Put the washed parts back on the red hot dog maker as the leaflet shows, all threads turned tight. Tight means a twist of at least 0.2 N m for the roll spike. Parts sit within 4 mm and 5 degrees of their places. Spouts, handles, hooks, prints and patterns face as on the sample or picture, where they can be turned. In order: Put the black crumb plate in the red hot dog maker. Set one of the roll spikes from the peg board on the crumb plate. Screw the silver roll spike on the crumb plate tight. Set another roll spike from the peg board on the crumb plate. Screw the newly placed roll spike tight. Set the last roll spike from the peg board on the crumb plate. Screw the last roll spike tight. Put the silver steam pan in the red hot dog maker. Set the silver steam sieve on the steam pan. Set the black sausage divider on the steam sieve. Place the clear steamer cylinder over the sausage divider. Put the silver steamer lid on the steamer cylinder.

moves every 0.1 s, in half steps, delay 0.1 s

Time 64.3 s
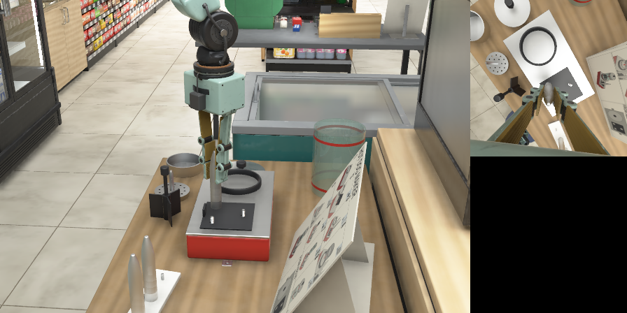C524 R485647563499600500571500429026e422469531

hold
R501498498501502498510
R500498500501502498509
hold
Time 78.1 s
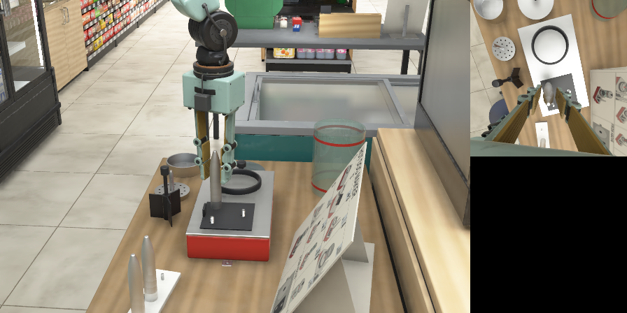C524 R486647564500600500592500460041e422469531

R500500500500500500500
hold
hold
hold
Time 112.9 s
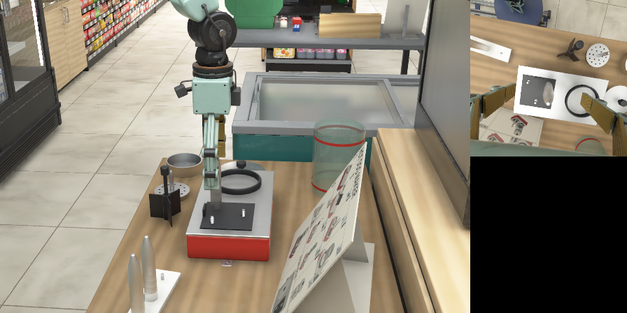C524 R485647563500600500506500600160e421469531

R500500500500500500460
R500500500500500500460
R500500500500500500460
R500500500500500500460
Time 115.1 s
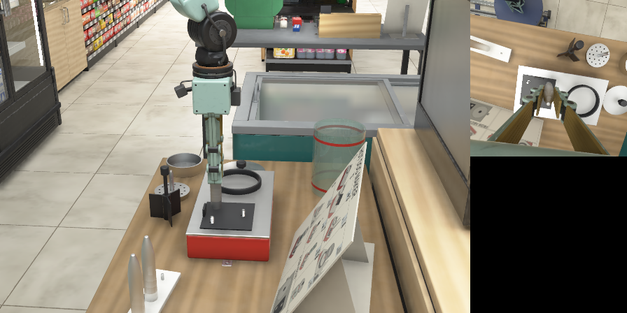C524 R485647563500600500506500600026e421469531

R500500500500522500500
R500500500500498500500
R500500500500488500500
hold
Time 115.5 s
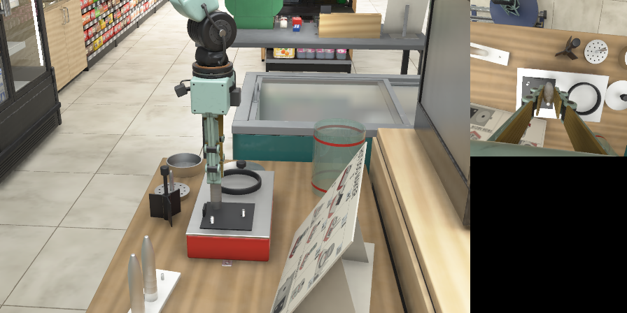C524 R485647563500600500511500599026e421469531

hold
hold
R500500500500498500540
R500500500500498500540
R500500500500498500540
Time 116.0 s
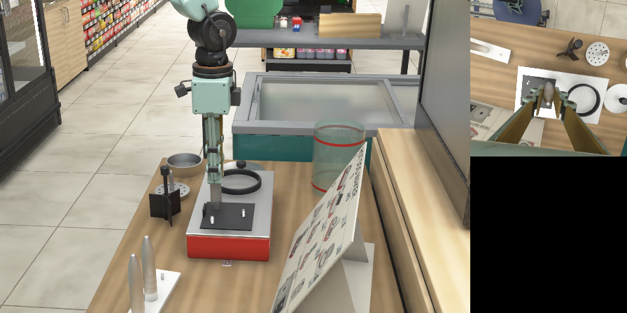C524 R485647563500600499509500600026e421469531

R500500500500498500540
R500500500500500500540
R500500500500500500540
R500500500500500500540
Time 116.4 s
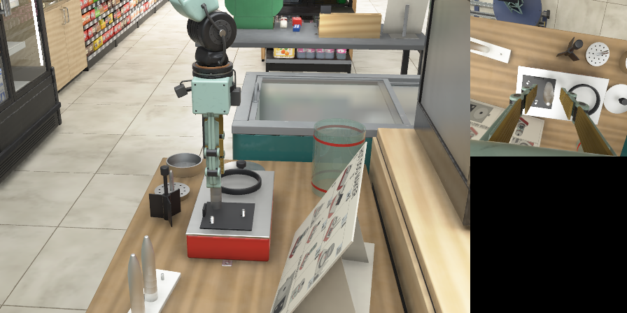C524 R485647563500600499508500600072e421469531

R500500500500500500540
R500500500500500500540
R500500500500500500540
R500500500500500500540
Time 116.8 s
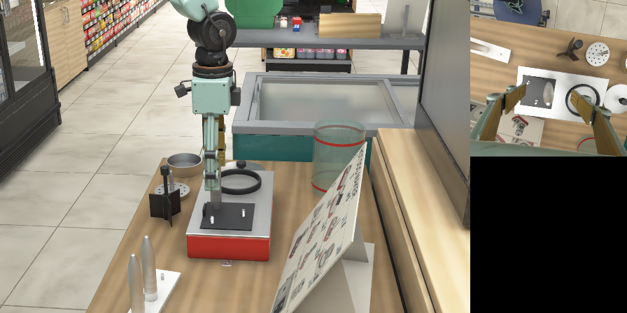C524 R485647563500600499508500600129e421469531

R500500500500500500540
hold
hold
hold
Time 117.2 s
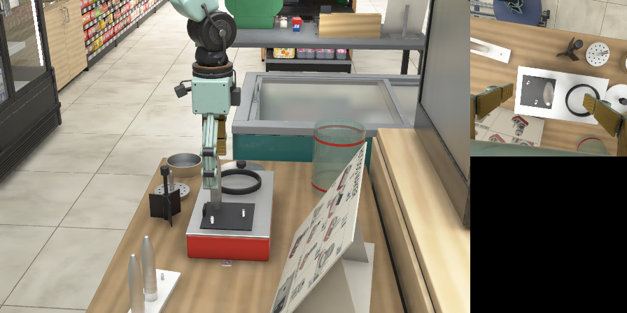C524 R485647563500600499508500600176e421469531

hold
R483498489500498500460
R465494477500496500460
R444488461500488500460
R429488449500478500460
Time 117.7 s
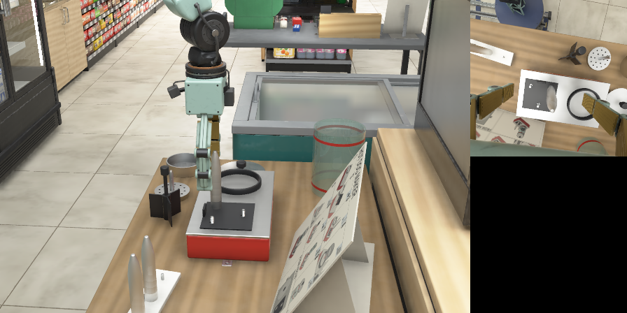C524 R480647560501600500506500600167e419467530

R427488446500468500460
R430488443499462502460
R439488441498460504460
R443486436498462504460
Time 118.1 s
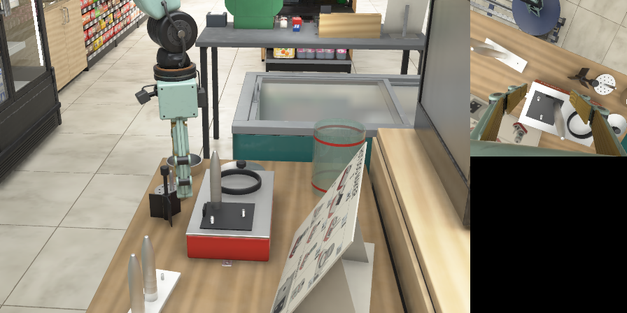C524 R467644550502600501485500599117e411459523

R450486428498462504460
R458488426498462504463
R467488422496460503500
R475488419496460503500
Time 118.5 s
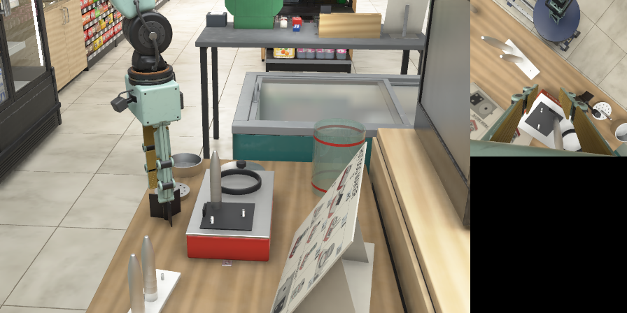C524 R455641533501600501454499589053e405452514

R484486415496462503500
R494486413496462503500
R499488411496462503500
R506488411496464503500
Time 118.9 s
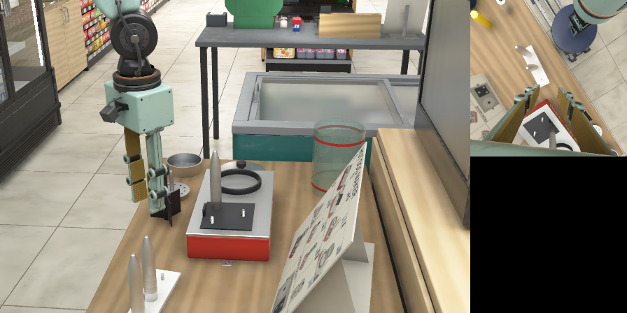C524 R452638515501600502430499572051e401448503

R509490410496470500500
R510494417496480500500
R507506443496490500500
R506516471
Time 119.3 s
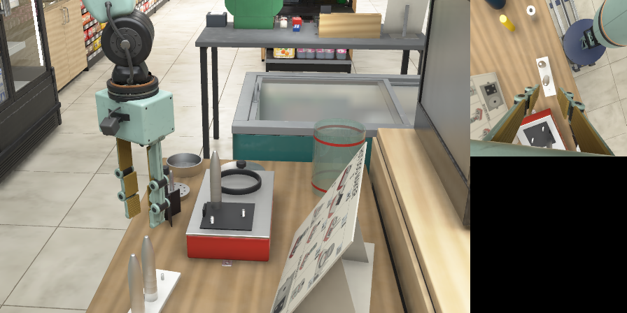C524 R453637499500600502418499558051e401447491

R503514490
hold
hold
hold
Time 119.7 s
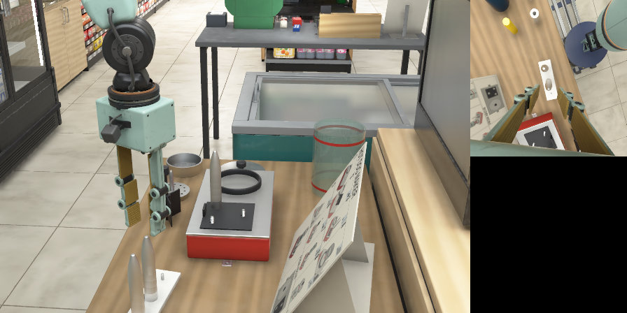C524 R454639495500600500417500556051e403448490

R502518501
R502540501
R502566501499500502500
R500580500
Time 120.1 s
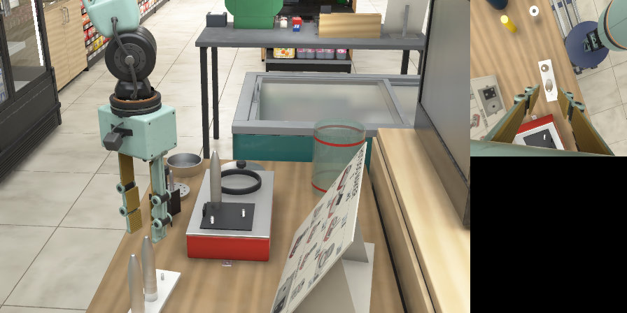C524 R454643495500600500418500557051e407450490

R500578500
R501564498
R500542500
R500528500
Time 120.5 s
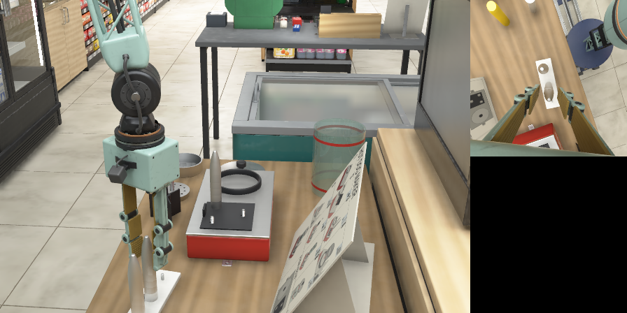C524 R454660495499600499418499557051e423461492

R498514499
hold
hold
R500498500500500500460
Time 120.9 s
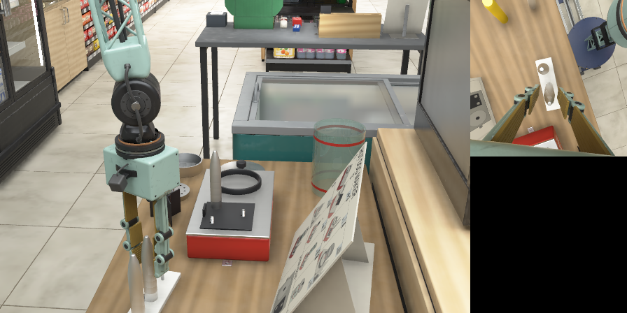C524 R454663495500600500417500557051e426463492

R500500500500500500460
R500500500500500500460
R500500500500500500460
R500500500500500500471
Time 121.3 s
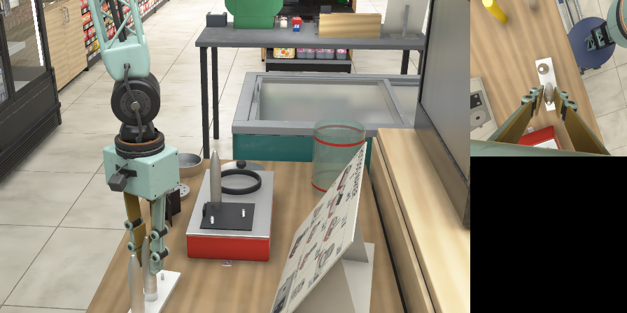C524 R454662495500600500417500557026e426463492

hold
hold
hold
R500482500
R501462503
